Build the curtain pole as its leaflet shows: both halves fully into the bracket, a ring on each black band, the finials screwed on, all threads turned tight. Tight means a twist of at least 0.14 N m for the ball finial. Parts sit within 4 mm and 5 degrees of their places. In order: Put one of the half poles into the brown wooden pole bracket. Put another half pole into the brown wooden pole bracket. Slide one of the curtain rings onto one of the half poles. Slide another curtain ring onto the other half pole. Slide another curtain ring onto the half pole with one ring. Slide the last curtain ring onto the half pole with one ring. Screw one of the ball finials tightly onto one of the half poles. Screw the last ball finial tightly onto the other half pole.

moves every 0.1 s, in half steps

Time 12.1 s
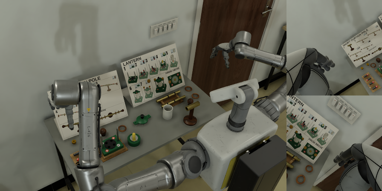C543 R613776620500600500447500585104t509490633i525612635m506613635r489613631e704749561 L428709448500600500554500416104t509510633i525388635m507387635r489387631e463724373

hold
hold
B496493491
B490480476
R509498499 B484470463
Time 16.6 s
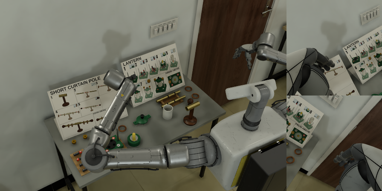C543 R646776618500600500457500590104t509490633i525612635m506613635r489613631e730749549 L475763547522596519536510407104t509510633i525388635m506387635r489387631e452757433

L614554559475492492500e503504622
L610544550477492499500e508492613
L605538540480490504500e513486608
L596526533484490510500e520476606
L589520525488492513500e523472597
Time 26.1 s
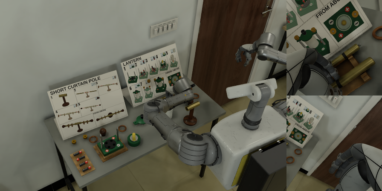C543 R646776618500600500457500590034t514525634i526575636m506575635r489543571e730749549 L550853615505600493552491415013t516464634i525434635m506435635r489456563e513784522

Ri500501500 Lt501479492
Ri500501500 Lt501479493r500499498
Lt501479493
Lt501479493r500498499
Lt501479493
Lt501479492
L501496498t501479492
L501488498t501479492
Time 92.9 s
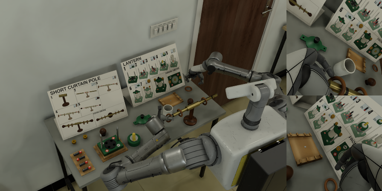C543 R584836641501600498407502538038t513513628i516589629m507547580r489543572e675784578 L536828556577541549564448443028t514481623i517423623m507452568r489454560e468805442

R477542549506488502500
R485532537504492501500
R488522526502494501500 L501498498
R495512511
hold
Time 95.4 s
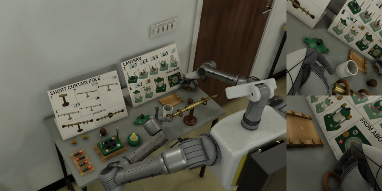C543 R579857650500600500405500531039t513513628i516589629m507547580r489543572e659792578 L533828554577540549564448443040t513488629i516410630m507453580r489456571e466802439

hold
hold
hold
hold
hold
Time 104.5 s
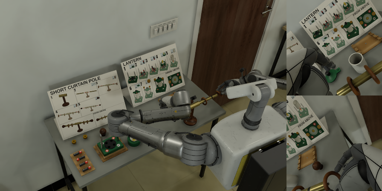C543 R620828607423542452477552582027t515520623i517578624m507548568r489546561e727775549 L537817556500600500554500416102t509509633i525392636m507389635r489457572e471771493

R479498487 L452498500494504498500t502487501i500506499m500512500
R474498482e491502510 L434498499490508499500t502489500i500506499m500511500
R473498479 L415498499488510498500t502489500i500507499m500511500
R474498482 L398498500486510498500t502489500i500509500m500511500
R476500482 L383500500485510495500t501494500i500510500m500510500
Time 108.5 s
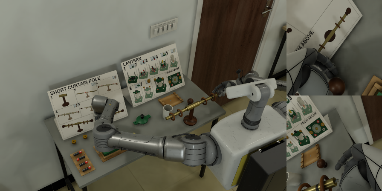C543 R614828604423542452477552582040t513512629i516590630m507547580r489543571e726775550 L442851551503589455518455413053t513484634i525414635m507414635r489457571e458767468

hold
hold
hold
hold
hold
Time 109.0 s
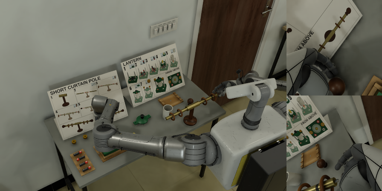C543 R614828604423542452477552582040t513512629i516590630m507547580r489543571e726775550 L442851551503589455518455413053t513484634i525414635m507414635r489457571e458767468

hold
hold
R501498498505498497500t500501499i500499499
R501498498512496495500t501505496i500496496 Lt501496500i500504500m500504500
R499496498517494491500t502508494i501493493 Lt501495500i500505500m500505500
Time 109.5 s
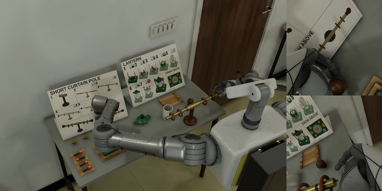C543 R614828604425547453477548584036t513515626i516587628m507547580r489543571e726775550 L442851551503589455518455413050t513482634i525416635m507416635r489457571e458767468

R499496496522492488500t502510495i501491495 Li500505500m500505500
R499496496528490483500t502509497i501490497 Lt501496500i500505500m500505500
R499498496533488481500i501490499 Lt501497500i500505500m500505500
R497496495539484476500i501494500 Lt501497500i500505500m500505500
R498498493542482473500t500503500i500496500 Lt501497500i500505500m500505500
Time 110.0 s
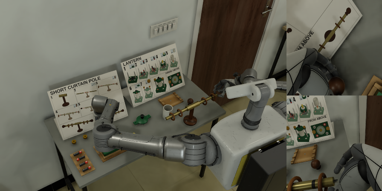C543 R615828604441571462473527592019t516525622i518574624m507547580r489543571e726774550 L442851551503589455519455413037t514477634i525424635m507424635r489457571e458767468

R497496495543480469500t500503500 Lt500500501i500505500m500505500
R496498493541478467500t499498500i500497499 L501496498t500501500i500505500m500499500
R495498494538478464500t500502499i501494498m500500498r500501498 L501488498i500505500m500499500
R496500493536478463500t500502500i501500500m500500501r500501500 L501478498t501495499i500501499m500502499
R496498493534478464500t500505499i500498499m500500499 L501468498t501488498i500503499m500506499r500500498
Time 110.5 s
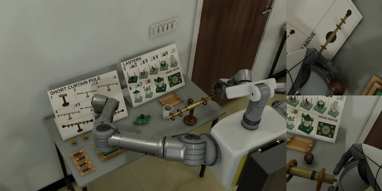C543 R615829604473595483460505592014t516528622i518570623m507547580r489544571e722775554 L442849551503589455519455413036t514478634i526427635m507425635r489457571e458766468

R496500493529480467500t500502500i499503501m500500501r500500501 L501460498t501486498i499504499m500506499r500500497
R495500494524484470500 L502450499t501490499r500500497
R495502494518486474500m500500501 L503440497t501489498i499506498m500506498r500500497
R494500492515488479500 L505424497501500498500t501488498i499508498m500507498r500500497
R490498491511492485500 L509410497504500495500t501487497i499507498r500500497e493452489
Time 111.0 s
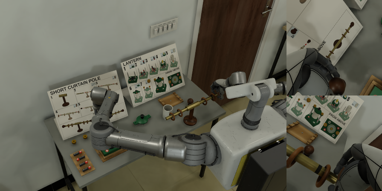C543 R615830603496600498450500586014t516529622i518572624m507547580r489544571e717777559 L443836551503589455518456412033t514476634i526427635m507426635r489456567e456759465

R482498484505496491500 L516394494507500492500t501485497i499507498m500508497r500499497
R475498480501498496500 L527384494510500486500t501483496i499508498r500499497
R478498483 L547402491520498477500t501482496i499509498m499509497r500499497
R483498487 L567434487527498464500t501482496r500499497
R488498490 L581468483532498455500t501482496
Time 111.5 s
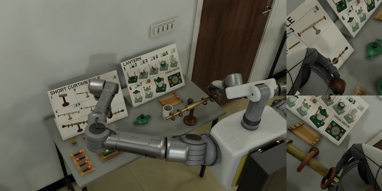C543 R609830600500600500448500585014t516529622i518572624m507547580r489544571e711780562 L455811549521593471511468406033t514476634i526428635m506427635r489455561e453748454

R490498491 L587488482536498450500t501482496r500499499
L589500483537498448500t501482496r500499499
L590504485535498448500t501482496
L593504484533500445500t501482496e500530452
L593506484533500445500t501482496e503546457
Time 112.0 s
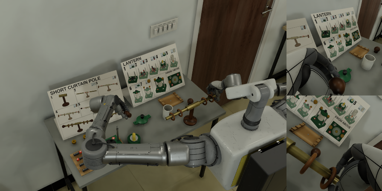C543 R608830599500600500448500585014t516529622i518572624m507547580r489544571e710781563 L479811547560580497503495400033t514476634i526428635m506427635r489454560e452753437

L592506486533500445500t501482496e505566462
L592508486533502445500t501482496e510590474
L591508488531504445500t501482496
L591510490531506447500t501482496
L586516491528506450500t501482496e546664485
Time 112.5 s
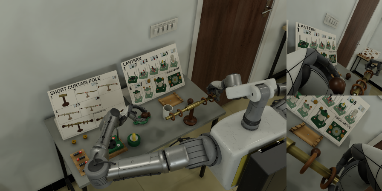C543 R608830599500600500448500585014t516529622i518572624m507547580r489544571e710781563 L504811544589544512503521402033t514476634i526428635m506427635r489454560e455774429

L578526490524506455500t501482496e568680489
L559552493519506464500t501482496e581672495
L541574496514504475500t501482496e577636507
L532572504507502485500t500482496e559592514
L533552510502500492500t500482496e538554520
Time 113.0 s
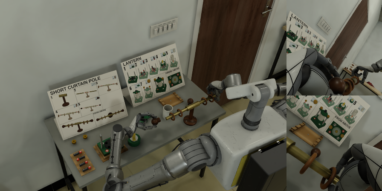C543 R608830599500600500448500585014t516529622i518572624m507547580r489544571e710781563 L516824544597520512506531405033t514476634i526428635m506427635r489454560e472810428

L531532514t500482496e521530521
L529516513t500482496e511516518
R501498498 L516504509t500482496e504506514
L508500502t500482496e502502509
Lt500482496e499500504
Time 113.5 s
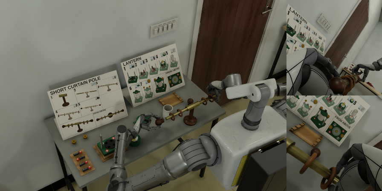C543 R608830599500600500448500585014t516529622i518572624m507547580r489544571e710781563 L521828546597519513506531405033t514476634i526428635m506427635r489454560e475815431

Lt500482496
Lt500482496
R502498499t500498501i500502500 Lt500482496
R508496502t499494501i499506500 Lt500482496
R513492506t499494500i499506500 Lt500483496
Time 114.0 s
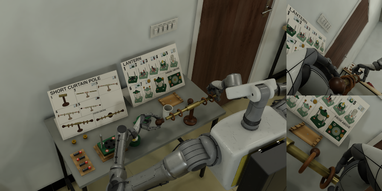C543 R609829600500600500448500585019t516526623i517576624m507547580r489544571e711781563 L521828546597520513506531405033t514476634i526428635m506427635r489454560e475814431

R511482505e508478502 Lt500483496
R506468502 L501498498t500482496
R504454499t500499500 Lt500482496
R502450499 Lt500483496m501509497
R502456499 Lt500483496
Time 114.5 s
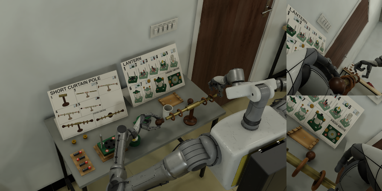C543 R611820601500600500448500585024t515523622i517579624m507547580r489544571e712774563 L521828546597520513506531405033t514476634i526428635m507427635r489454560e475814431

R502466499 Lt500483496
R502480499 Lt500482496
Lt500482496
Lt500482496
Lt500482496
Lt500482496
Lt500482496
Lt500482496
R502500501 Lt500482496
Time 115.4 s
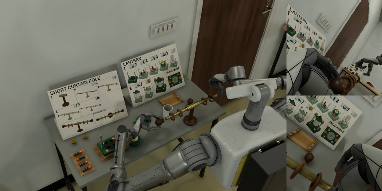C543 R611817601500600500448500585024t515523622i517579624m507547580r489544571e713771564 L521828546597520513506531405033t514476634i526428635m508427635r489454560e475814431

Lt500482496
Lt500482496
Lt500482496m499509497
Lt500482496
Rt500499501i500502501 Lt500482496
Rt499494506i499509507 Lt500482496
Rt496483512i499521512 Lt500482496
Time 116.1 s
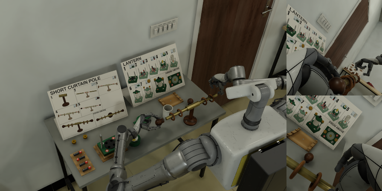C543 R611817601500600500448500585027t515521624i516582626m507547580r489544571e713771564 L521828546597520513506531405033t514476634i526428635m507427635r489454560e475814431

Rt495473510i500528509 Lt500482496
Rt496475505i501523503 Lt500482496
Lt500482496
Lt500482496
Rt500497499 Lt500482496
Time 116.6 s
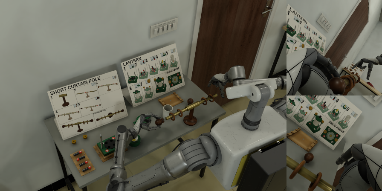C543 R611817601500600500448500585071t509492634i517611635m507547580r489544571e713771564 L521828546597520513506531405033t514476634i526428635m507427635r489454560e475814431

Lt500482496
R492496493t501504500i500496501 Lt500482496
R479492485t501508501i499493501 Lt500482496
R462488474t502511500i500491500 Lt500482496
R446486463t502511500i500494499 Lt500482496
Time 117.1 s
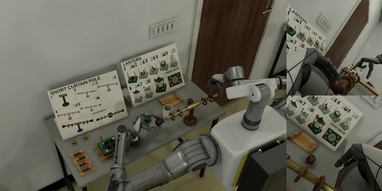C543 R607816598500600500448500585060t510498634i516602637m507547580r489544571e709773566 L521828546597520513506531405033t514476634i526428635m507427635r489454560e475814431

R430484454t502510500 Lt500482496
R416484445t502510500i500496499e409528544 Lt500482496
R404484437t502511501i500493500 Lt500482496
R397486433500498500500t502511500i500490500 Lt500483496
R396488431t502510500i500489500 Lt500483496
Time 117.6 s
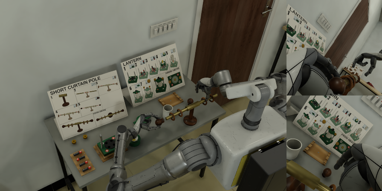C543 R585813585500600500448500585038t513515634i516592636m507547580r489544571e685781576 L521828546597520513506531405033t514476634i526428635m507427635r489454560e475814431

R399488434t502508500i500489500 Lt500482496
R408490439t501508500i500489500 Lt500482496
R420496447t501503500e393510507 Lt500483496
R441508459i500495499m500500499e423510500 Lt500483496
R464526473t500497500i500499500m500501500e456520493 Lt500483496
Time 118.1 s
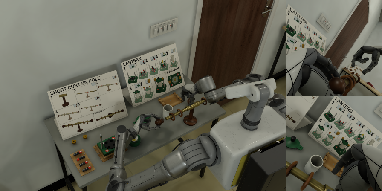C543 R562812571500600500447500585022t514524634i517578635m507547580r489544571e656786580 L521828546597519513506531405033t514476634i526428635m507427635r489454560e475814431

R484540485t500501500i500497500m500500501e485526489 Lt500483496
R495546494t500501500i500499500m500500501e503524490 Lt500483496
R502542499t501508499i501492499m500500499r500500499e509522490 Lt500483496
R504536499t500501500i499499500m500500499r500499500 Lt500483496
R502528499 Lt500483496
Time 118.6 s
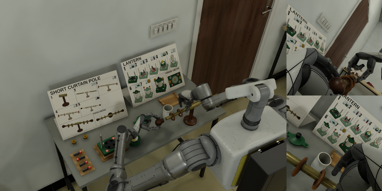C543 R560823569500600500447500585016t515527634i517573635m507547579r489544571e655792578 L521828546597520513506531405033t514476634i526428635m507427635r489454560e475814431

R502520499t500506499i500495499m500500499r500500499 Lt500483496
R502512501t500500501i500501500m500500501r500500501 Lt500483496
R502506499t500502500i500497500r500501500 Lt500483496
Rt499497501i499503501r500500501 Lt500483496
Rt500499500 Lt500483496
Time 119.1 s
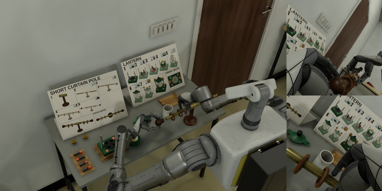C543 R560826569500600500447500585017t515527634i516574636m507547580r489544571e655794577 L521828546597519513506531405033t514476634i526428635m507427635r489454560e475814431

Ri500502500 Lt500483496
Lt500483496
Lt500483496
R504498501 Lt500483496
Lt500483496
Lt500483496
Lt500483496
Lt500483496
Rt501502500i500499500 Lt500483496
R504500499t501505500i500495500 Lt500483496m500509496
Rt501505500 Lt500483496
